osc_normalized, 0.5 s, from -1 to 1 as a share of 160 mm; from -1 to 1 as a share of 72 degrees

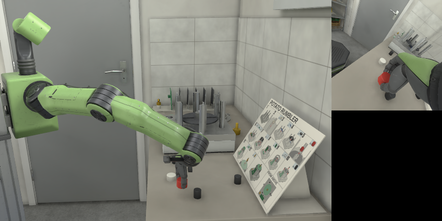R 401 -553 822, 6 11 -99, 45 88 13, 30, tips 15 24 124, 24 69 125, 6 69 125, -10 42 56. Base. Camera -142 -1291 1360, 52 80 -30, 83 -55 -2

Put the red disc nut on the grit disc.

[0.004, -0.001, 0.085, 0.000, 0.000, 0.000, 0.67, 0.000, 0.000, 0.000, 0.000, 0.000, 0.000, 0.000, 0.000, 0.000, 0.000, 0.000, 0.000, 0.000, 0.000, 0.000]
